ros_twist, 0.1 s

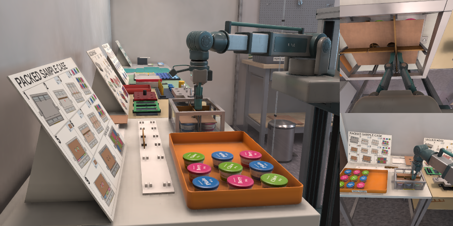R 608 294 79, 0 0 -100, -1 -100 0, 2. Camera 832 1409 328, -11 -97 -24, -99 11 0

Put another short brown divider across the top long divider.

twist: {linear: {x: 0.000, y: 0.000, z: 0.000}, angular: {x: 0.00, y: 0.00, z: 0.00}}
gripper: {position: 0.000}
